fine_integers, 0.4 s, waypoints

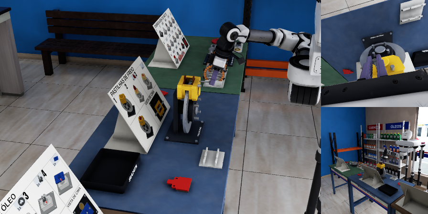R 599 -148 247, 26 3 -97, -8 100 1, 12. Base. Camera 312 1383 943, 28 -84 -47, -95 -31 -2
59860,-14784,24717,-1154,28749,318,1162,0,0,0

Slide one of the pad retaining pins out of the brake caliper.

57394,-14967,23969,-1127,27912,355,2762,-10,-21,-1
